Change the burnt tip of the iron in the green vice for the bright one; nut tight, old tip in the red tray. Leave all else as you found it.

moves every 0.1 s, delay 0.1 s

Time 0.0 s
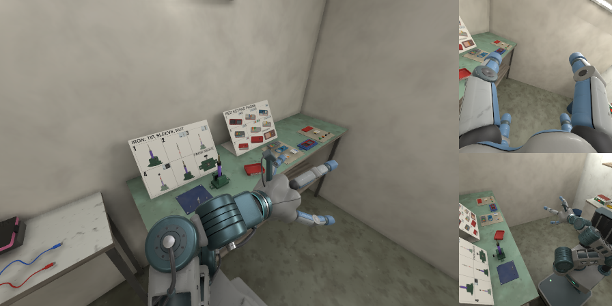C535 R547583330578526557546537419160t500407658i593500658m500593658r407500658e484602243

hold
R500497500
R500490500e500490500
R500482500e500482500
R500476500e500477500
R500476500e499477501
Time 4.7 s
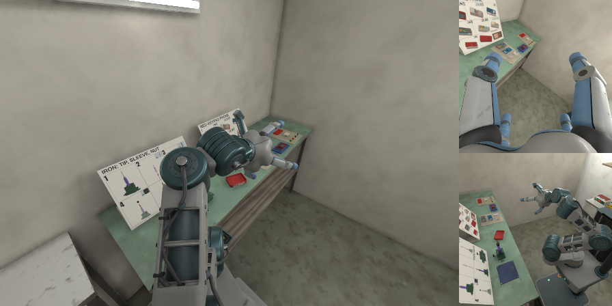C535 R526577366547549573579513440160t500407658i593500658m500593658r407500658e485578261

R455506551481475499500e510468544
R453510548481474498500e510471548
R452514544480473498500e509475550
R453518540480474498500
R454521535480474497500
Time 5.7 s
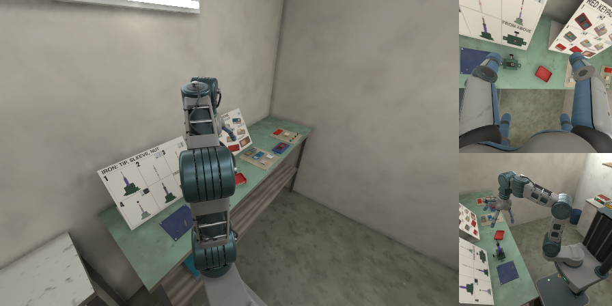C535 R480596406499593537596490526160t500407658i593500658m500593658r407500658e489556313

R479524509485481497500
R483522506487483497500
R485520504488485497500
R488517502490487497500
R492514502492490498500
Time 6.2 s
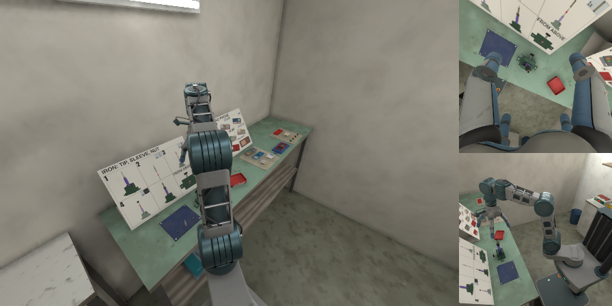C535 R469609409497599510581496558160t500407658i593500658m500593658r407500658e488559334

R494510501494493498500
R496507501496495499500
hold
R500501500
R500500499500500500500
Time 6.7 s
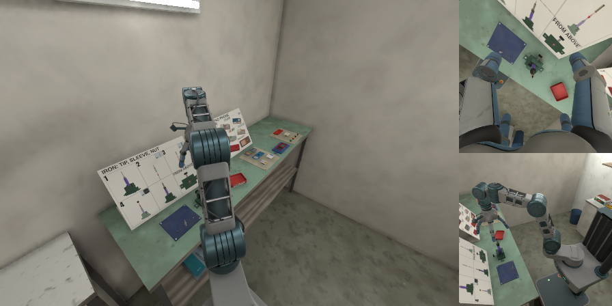C535 R466614409500600500573500568160t500407658i593500658m500593658r407500658e487561341

R500500500
hold
R500501500500501500500t500509500i491500500m500491500r509500500
R500503499500504500500t500512500i488500500m500488500r512500500
R500506499500508500500t500511500i489500500m500489500r511500500
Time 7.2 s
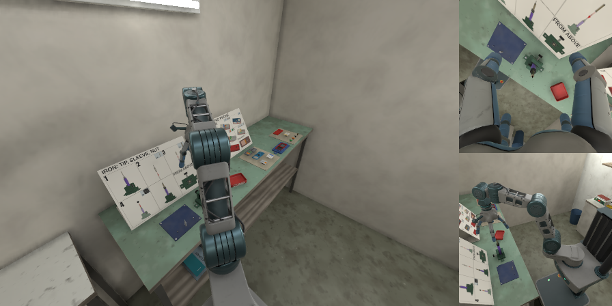C535 R466614409500600500573500568160t500409658i591500658m500591658r409500658e486561341

R500510498500512500500t500511499i490500499m500490499r510500499
R500513498500516500500t500511500i489500500m500489500r511500500
R499515498500518500500t500511500i489500500m500489500r511500500
R499515497500519500500t500512500i489500500m500489500r511500500
R500515497500520500500t500511500i489500500m500489500r511500500
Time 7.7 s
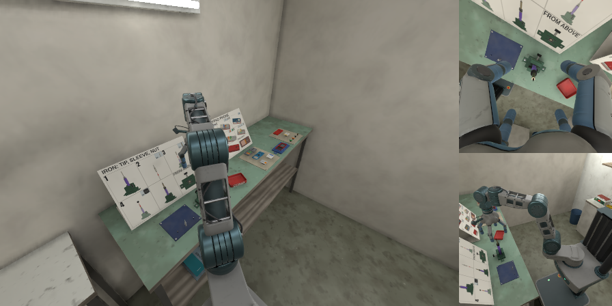C535 R466621409500600500589500546122t500430658i572500658m500572658r429500658e485561339

R499515497500520500500t500511500i489500500m500489500r511500500
R499516498500519500500t500512500i489500500m500489500r511500500
R500515498500519500500t500512500i489500500m500489500r511500500
R500515498500519500500t500512500i488500500m500488500r512500500
R500514499501519500500t500512500i488500500m500488500r512500500
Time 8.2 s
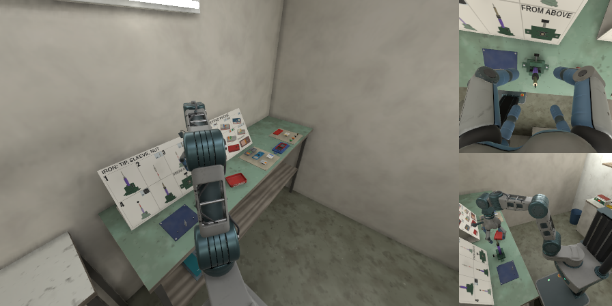C535 R466628407500600499599500514091t500447658i557500658m500557658r443500658e484560338

R500514500501519500500t500512500i488500500m500488500r512500500
R500514500500520500500t500513500i487500500m500487500r513500500
R500515500500520500500t500513500i487500500m500487500r513500500
R500515500500519500500t500506500i487500500m500487500r513500500
R500514499500519500500t500505500i492500500m500492500r508500500
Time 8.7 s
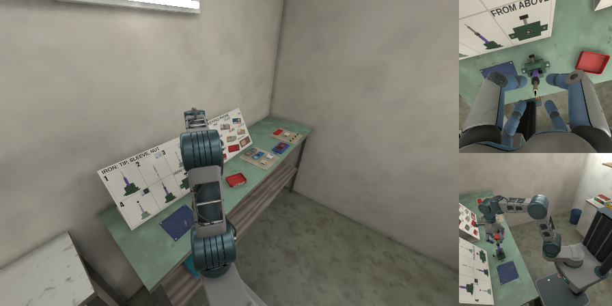C535 R466636407500600500598500478052t500467658i539500658m500539658r462500658e482561338

R500514500500519500500t500507498i491500497m500491497r509500497
R500514500500520500500t500503500i496500500m500497500r504500500
R500513500500520500500t500505498i491500497m500491497r509500497
R500512500501519500500t500498501i500500501m500500501r500500501
R499510500500519500500i501500501m500500501r499500501
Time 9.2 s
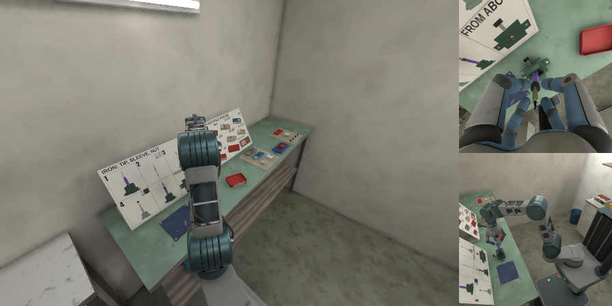C535 R466644407500600499583500444034t500474657i527500657m500527657r473500657e480561339

R500509500500518500500
R500508500500516500500t500499500
R500506499500512499500
R500503500500507499500
hold
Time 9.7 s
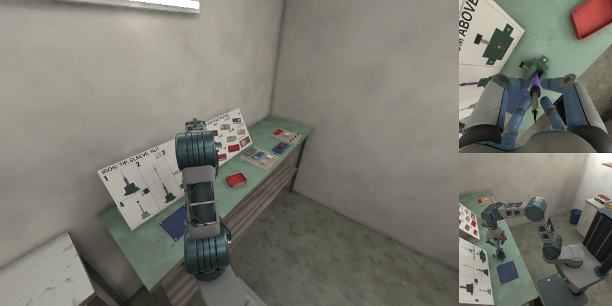C535 R466649407500600499562499421036t500473657i527500658m500527658r473500658e479562340

hold
hold
R499499499
Rt500505500i495500500m500494500r505500500
R500500499500500501500
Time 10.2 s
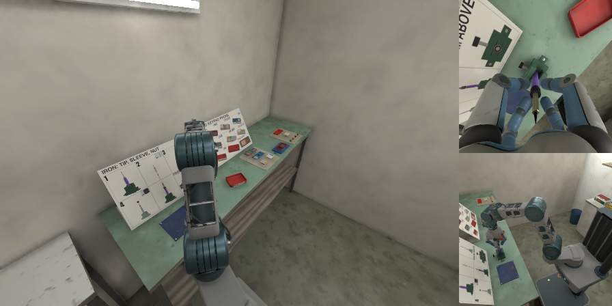C535 R466648407500600499561499421035t500473657i527500658m500527658r473500658e478562340

R500500500t500505500i494500500m500494500r506500500
Rt500505500i494500500m500494500r506500500
Rt500505500i495500500m500494500r506500500
Rt500505500i494500500m500494500r506500500
Rt500503500i499500500m500494500r506500500
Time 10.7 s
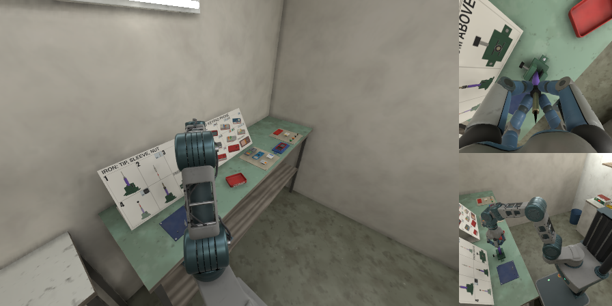C535 R466648407500600499561500421018t500481658i519500658m500518658r482500658e479562340

Rt500502499i497500499m500497499r502500499
Rt500511494i483500491m500483491r515500491
Rt500519489i470500482m500471481r527500482
R500500500501498500500
R500499500501486500500i473500483m500473482
R500499500500472500500t500518490i471500482m500471481r527500483
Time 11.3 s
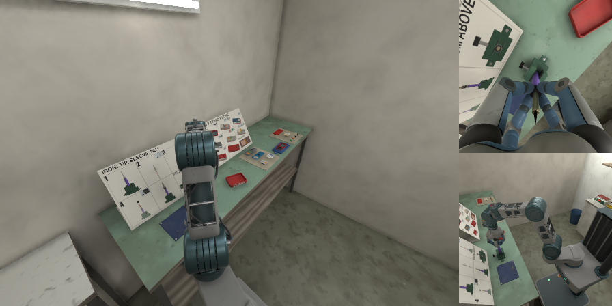C535 R466649407500600500563500423014t500483657i518500658m500516658r484500657e479562339

R500499500500458500500t500520488i468500479m500468478r530500480
R500499500500449500500t500523486i465500475m500465474r533500476
R500499500500446500500t500520489i468500479m500468478r530500480
R500499500500445500500t500522487i465500476m500465475r533500477
R500499500500445500500t500523486i464500474m500464473r534500475
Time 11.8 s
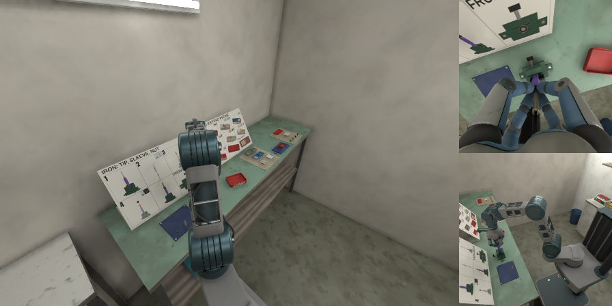C535 R466649407500600500599500485014t500483657i517500657m500516658r485500657e481562340

R499499500500445500500
R499499499500445501500
R499499499500444501500
R499499499499444500500e511500503
R499499499499445500500
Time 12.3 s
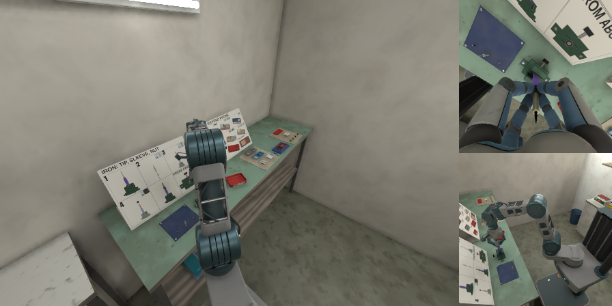C535 R466649407500600501557499582014t500483656i517500657m500516658r485500657e486561341

R499499499499445500500
R499499499500445500500
R499499498500445500500
R499499498500445500500
R499499498499445500500
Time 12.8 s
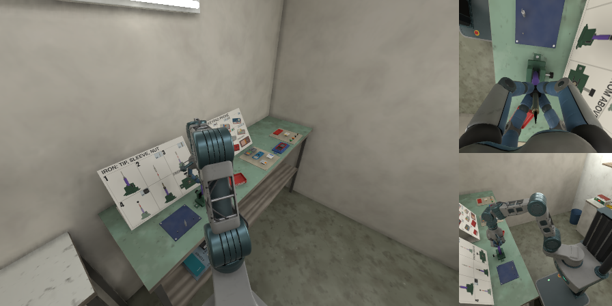C535 R466648407500600501461499592014t500483656i517500657m500516658r485500657e490561342

R499499498499445500500
R500499498499445500500
R500499498500445500500
R500499498500445500500
R500499498500445500500
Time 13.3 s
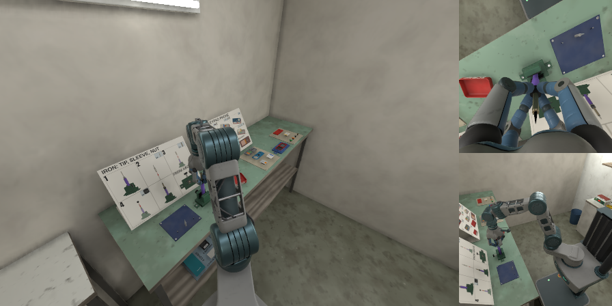C535 R466648407500600501403500526013t500483657i517500657m500516658r484500657e492562343

R500499498500445499500m500463472
R500499498500445499500
R500499498499445500500
R501499498499445500500
R501499499500445500500
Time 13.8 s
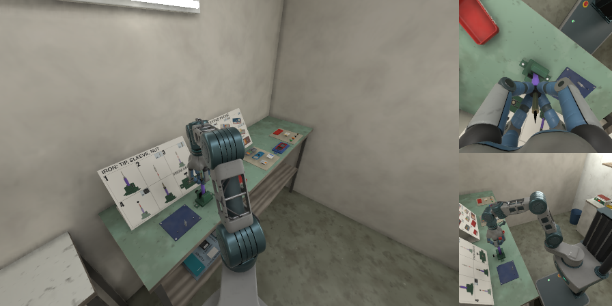C535 R466648407500600500427500432013t500483657i517500657m500515658r484500657e495563344

R501499499500446500500t500518490i472500482m500471481r527500483
R501499499500453500500t500506497i490500495m500489495r510500495
R500499499500466500500t500499500i501500500m500501500r499500500
R500499499500493500500t500497500i503500500m500503500r497500500
R501500499500521500500t500496500i504500500m500505500r495500500
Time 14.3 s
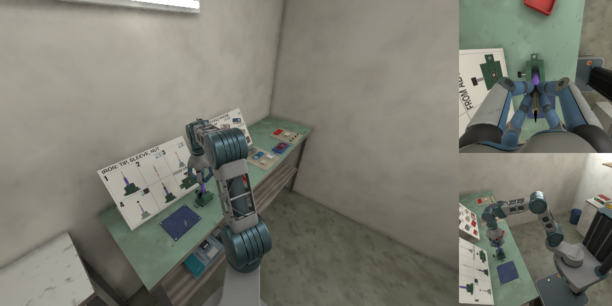C535 R466648407500600500507500400017t500481657i519500658m500517658r483500657e497564345

R500500500500541500500t500495500i505500499m500508499r493500500e500500499
R500500500500551500500t500495500m500506500r495500500
R500500500500554500500t500498500i502500500m500503500
R500500500500554500500
R500500500500555500500
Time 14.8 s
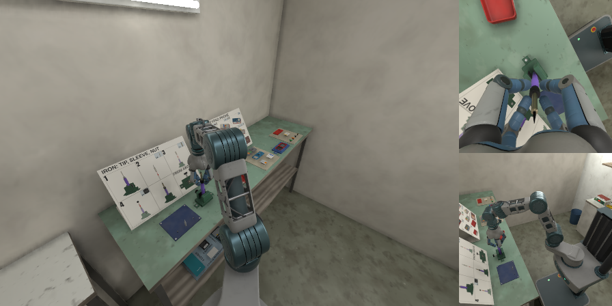C535 R466648407500600500433500426030t500475657i524500657m500524658r476500657e496563344

R500500500500555500500
R500500500500555500500
R500500500499555500500
R500499500499555500500
R500500500500554500500
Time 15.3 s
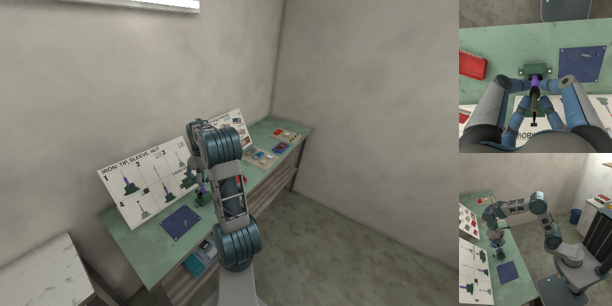C535 R466648407500600500402500518030t500476657i524500657m500524658r476500657e492562343

R500500500500554499500
R500500500500555500500
R500500500500555500500
R500500500500555500500e496499499
R500499500500555500500
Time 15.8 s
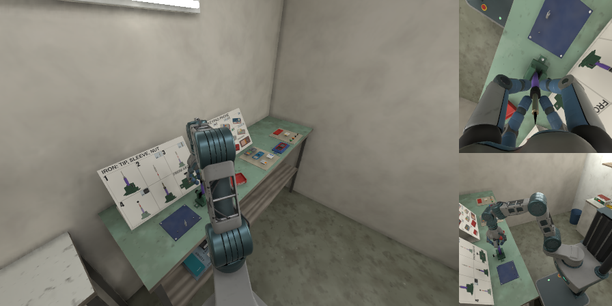C535 R466648407500600500453500588030t500476657i524500657m500524658r476500657e489561342

R500500501500554500500
R500500500500554500500
R500500500500555500500
R500500500500555500500
R500500500500555500500
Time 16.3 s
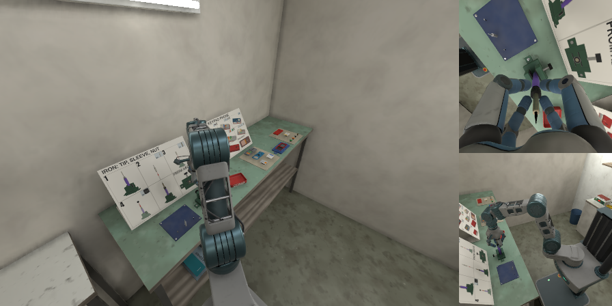C535 R466648407500600500558500581030t500476657i524500657m500524658r476500657e485561341

R500500500500555500500
R500499500500554500500
R500499500500554500500
R500500499500555500500
R500500499500555500500
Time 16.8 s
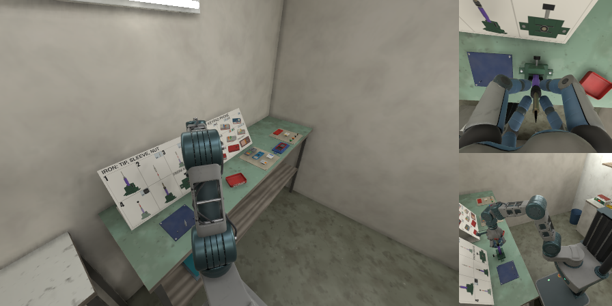C535 R466648407500600500600500505030t500476657i524500657m500524658r476500657e482562340

R500500500500553499500t500504500i495500500m500494499r505500500
R500500500500546499500
R499500500500536500500t500504500i495500500r505500500
R500500500500521500500t500504500i495500500m500496500r505500500
Rt500504501i499500500m500496501r505500500
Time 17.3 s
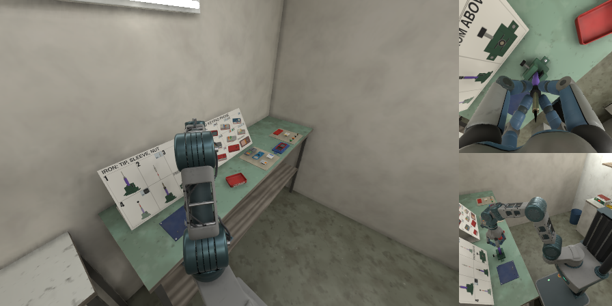C535 R466648407500600500564500423020t500480657i520500658m500519657r481500657e478562339

Rt500499500m500496500r505500500
Rt500504497i490500495m500493496r508500496
R500500500500497500500t500514492i476500487m500480487r521500487
R500500500500486500500t500516491i474500485m500478486r523500485
R500500500500472500500t500512494i478500488m500482489r519500488e507499501
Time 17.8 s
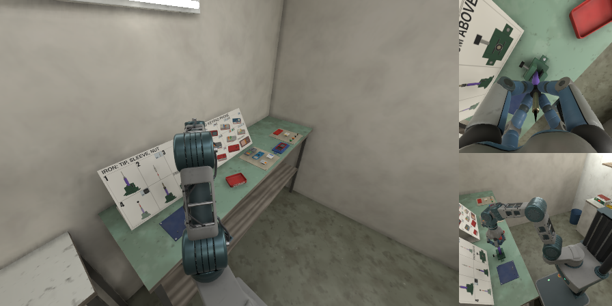C535 R466648407500600500563500423016t500482656i518500657m500516657r484500657e478562339

R500499500500459500500r519500489
R500499500500450500500t500513494i477500487m500480488r520500488
R500499499500446500500t500514493i476500486m500479487r522500487
R500499499500444501500i475500486m500478487
R499499499500444501500t500513493i476500486m500479487
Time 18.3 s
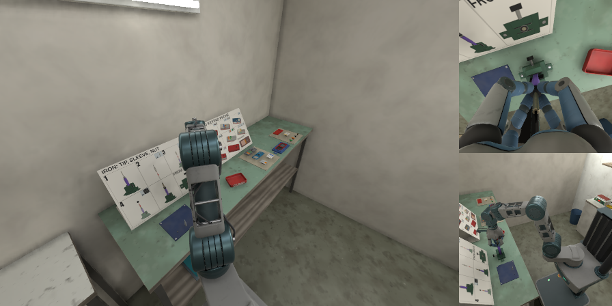C535 R466648407501600500600499497015t500483656i518500657m500516656r484500657e482561340

R499499499500445500500
R499499499500445500500
R499499499500445500500
R499499499500445500500
R499499499499445500500t500512494i477500487m501479488r521500488
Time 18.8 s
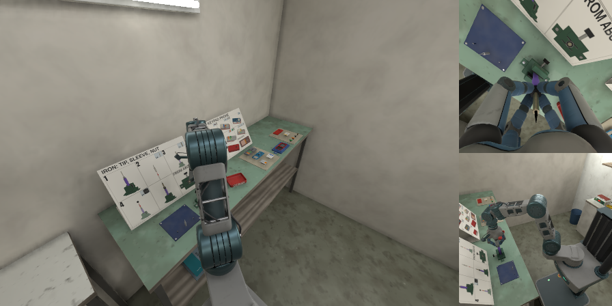C535 R466648407500600501564499577015t500483656i518500657m500516656r484500657e485561340

R499499498499445500500
R499499498500445500500
R499499498500445500500
R500499498499444500500
R500499498499444500500e510501504
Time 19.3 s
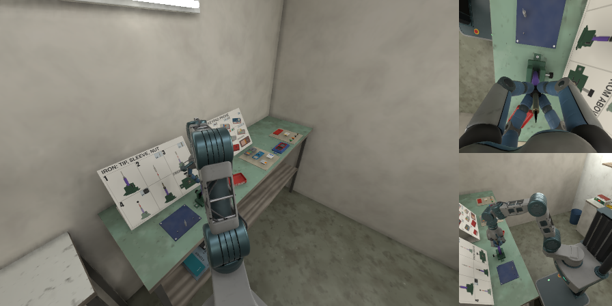C535 R466648407500600501469499595015t500483656i517500657m500516657r484500657e489561341

R500499498500445500500
R500499498500445500500
R500499498500445500500
R500499498500445500500
R500499498500445499500
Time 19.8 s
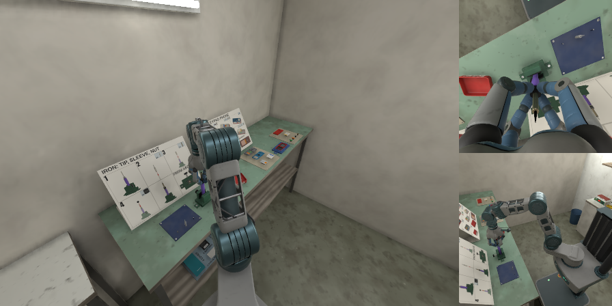C535 R466648407500600501403499523015t500483656i517500657m500516657r484500657e493562343

R500499498500445499500
R501499498499445500500
R501499499499445500500
R501499499500445500500
R501499499500445500500
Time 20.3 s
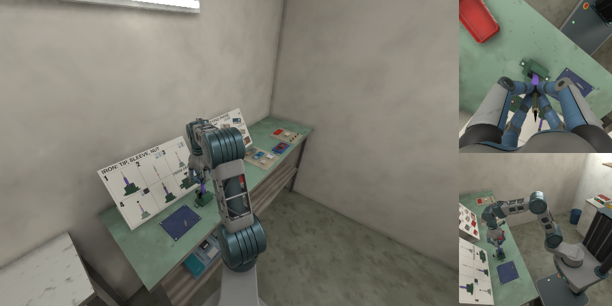C535 R466648407500600500436500423015t500483656i517500657m500516656r484500657e496563344

R501499499500447500500t500509496i483500491m501485492r517500491
R501499499500454500500t500503498i494500497m500495497r506500497
R500499499500466500500t500499500i501500500m500501500r499500500
R500500500500493500500t500497500i503500500m500503500r497500500
R501500500500521500500t500497500i504500500m500504500r496500500
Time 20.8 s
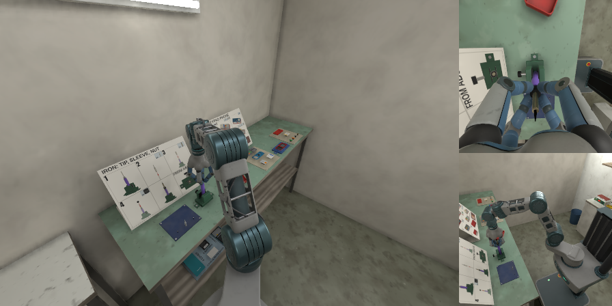C535 R466648407500600500509500400018t500480657i519500658m500518657r482500658e497564345

R501500500500541500500
R500500500500551500500t500500499
R499500500500554500500t500501500e498499499
R500500500500555500500t500500501i501500500m500502500r498500500
R501500500500555500500t500498501i501500500r497500500
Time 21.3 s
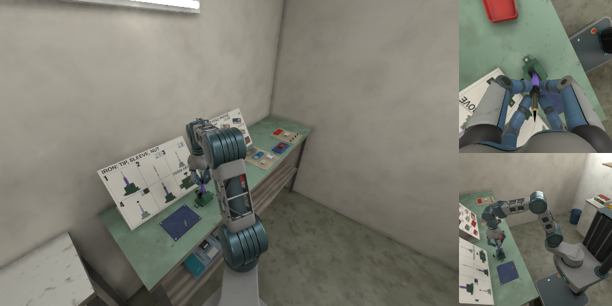C535 R466648407500600500434500425023t500479656i522500658m500521657r479500657e496563344

R499500500500555500500i501500500m500502501
R499500500500555500500i501500500
R500500500500555500500m500501501
R501499500500555500500t500499500m500501500
R500499500499555500500
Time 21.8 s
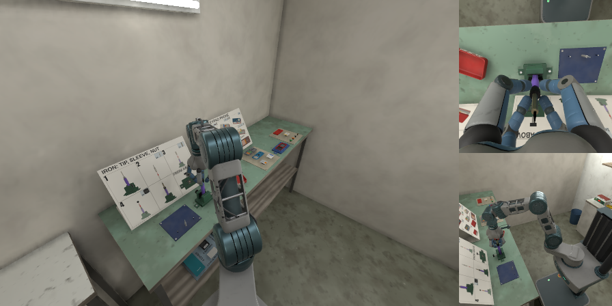C535 R466648407500600501400500506027t500477657i524500658m500523658r476500658e493562343

R500500500499555500500
R500501500500555500500
R500500499500555500500
R500499500500555500500
R500500500500555500500e495500499
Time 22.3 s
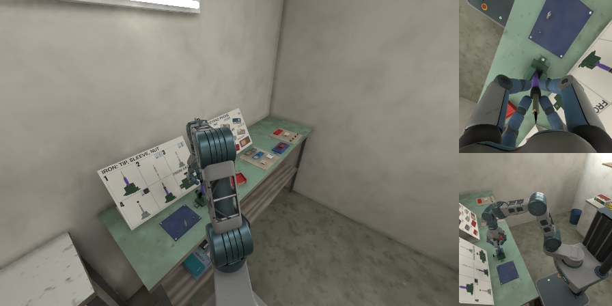C535 R466648407500600500461500592029t500476657i524500658m500524657r476500658e489561342

R500500500500554500500
R500500500500554500500
R500500500500555500500
R500500500500555500500
R500500500500555500500
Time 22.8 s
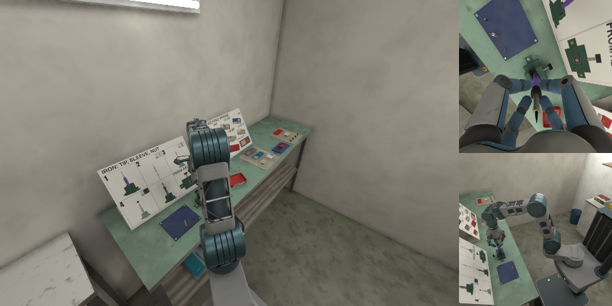C535 R466648407500600500549500587029t500476657i524500658m500524657r476500658e486561341

R500500500500555500500
R500500500500555500500
R500499500500555500500
R500499500500555500500
R499500500500555500500
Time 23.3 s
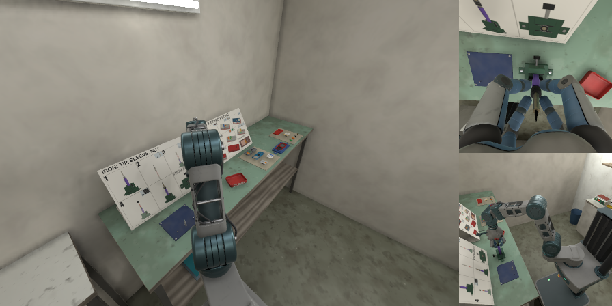C535 R466648407500600500600500505029t500476657i524500658m500524657r476500658e482561340

R500501500500553500500t500504500i495500500m500495500r505500500
R500500499500546500500
R500500499500536499500t500504500i495500500m500495500r505500500
R500500500500521499500t500504501i494500500m500495500r505500500
Rt500499500i499500499m500495500r505500500
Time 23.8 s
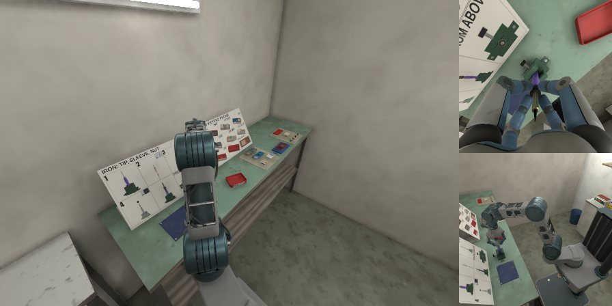C535 R466648407500600500567500426021t500480657i520500658m500520657r480500658e478562339

Ri500500499m500495500r505500500
Rt500505498i492500497m500495497r506500497
R500500500500497500500t500510496i485500493m500489493r512500493
R500500500500486500500t500512495i481500491m500484491r516500491e506499502
R500500500500472500500r516500491
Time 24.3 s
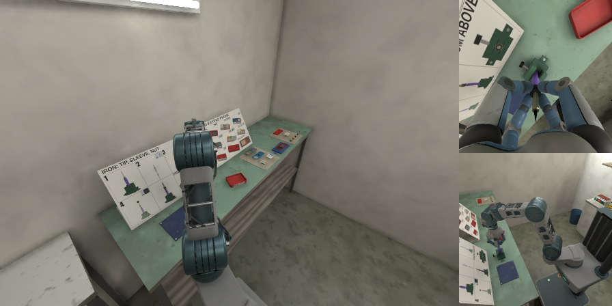C535 R466648407500600500563500423016t500481657i519500658m500516657r483500658e478562339

R500499500500459501500t500511495i481500490m500484491r516500491
R500499500500450501500t500513494i479500489m500482490r518500490
R500500500500445500500t500514493i477500487m500480488r520500488
R499499500500445500500i476500486m500479487r521500487
R499499500500445500500
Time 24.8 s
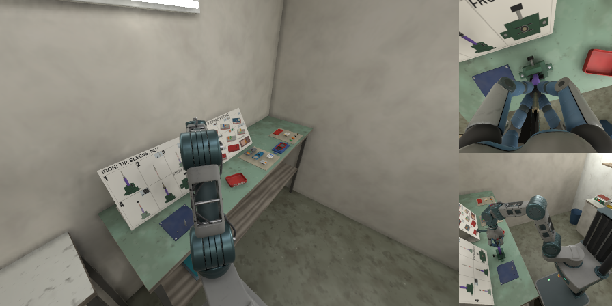C535 R466648407500600500599500487015t500482657i518500658m500516657r484500657e482561340

R499499500500445500500t500514493m500479488
R499499500500445500500
R499499500500445500500
R499499500500445500500
R499499499499444500500
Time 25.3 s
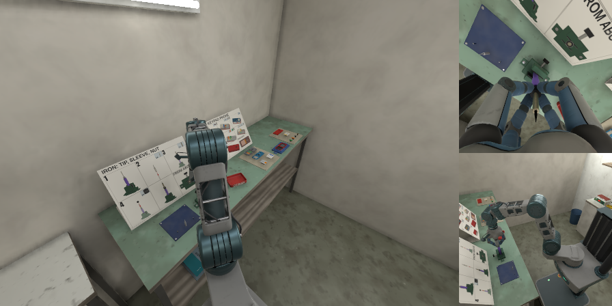C535 R466648407500600500564499577015t500483657i518500657m500516657r484500657e485561341

R499499499499444500500i476501486r521501488
R499499499500445500500i476501486r521501488
R499499499500445500500i476501486m499479488r521501488
R499499499500445500500i476502487m499479488r521502488
R499499498499445500500i476502487m499479488r521502488
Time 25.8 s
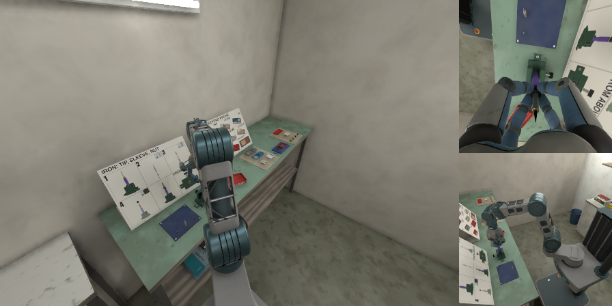C535 R466648407500600501468500595015t500483657i517500657m500516657r484500657e489561342

R499499498499445500500i476502487m499479488r521502488
R499500498500445500500i476502487m499479488r521502488
R499499498500445500500i476502486m499479488r521502488e510501503
R499499498500445500500i476502486m499479488r521502488
R500500498500445500500i477502486m499479488r522502488
